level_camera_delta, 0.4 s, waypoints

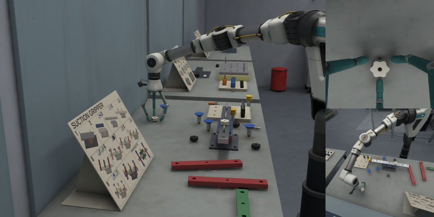R -43 585 1882, 0 100 0, 83 0 56, 53, tips 0 -33 199, 29 16 199, -29 16 199. Base. Camera 603, 0 27 96, 100 0 0

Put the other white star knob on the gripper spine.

R500500500500500500462t500518499i482490498m518490498 B500500500
